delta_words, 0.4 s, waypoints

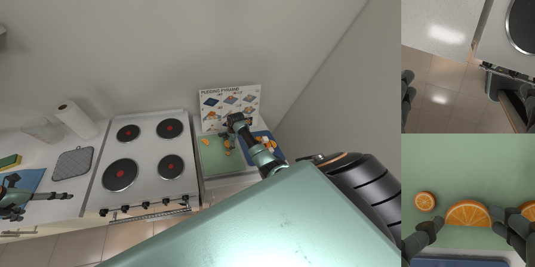R 184 750 469, 0 100 1, -27 -1 96, 57, tips 0 -39 146, 12 33 146, -12 38 146. L -566 547 75, 0 100 0, 91 0 41, 126, tips 0 75 145, 12 -74 147, -12 -74 147. Base. Head -24 54. Camera 790, 0 81 59, 100 0 0

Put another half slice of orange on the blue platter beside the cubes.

R right 86 up 17 near 14 tipaway 0 close 14t500503499i500497500m500498500 L right 1 tipaway 0 B500501500
